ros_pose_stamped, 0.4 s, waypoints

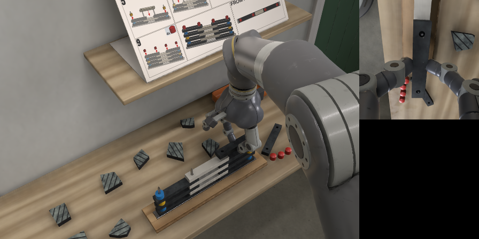R 648 41 127, 2 0 -100, 92 40 2, 15, tips 0 -19 175, 30 94 177, 0 19 177, -30 95 176. Base. Camera 64 249 847, 69 -7 -72, -17 -98 -6
pose: {position: {x: 0.6482, y: 0.0408, z: 0.1270}, orientation: {x: 0.549, y: 0.836, z: 0.007, w: 0.006}}
gripper: {position: 0.0148}
thumb: {thumb_x: 0.0000, thumb_y: -0.0192, thumb_z: 0.1750}
index: {index_x: 0.0303, index_y: 0.0943, index_z: 0.1766}
middle: {middle_x: 0.0000, middle_y: 0.0189, middle_z: 0.1774}
ring: {ring_x: -0.0303, ring_y: 0.0945, ring_z: 0.1758}
base: {forward: 0.0000, left: 0.0000, turn_left: 0.000}

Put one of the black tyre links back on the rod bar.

pose: {position: {x: 0.6484, y: 0.0407, z: 0.1183}, orientation: {x: 0.549, y: 0.836, z: 0.007, w: 0.007}}
gripper: {position: 0.0005}
thumb: {thumb_x: 0.0000, thumb_y: 0.0088, thumb_z: 0.1610}
index: {index_x: 0.0303, index_y: 0.0950, index_z: 0.1762}
middle: {middle_x: 0.0000, middle_y: -0.0245, middle_z: 0.1521}
ring: {ring_x: -0.0303, ring_y: 0.0946, ring_z: 0.1757}
base: {forward: -0.0001, left: 0.0000, turn_left: 0.000}
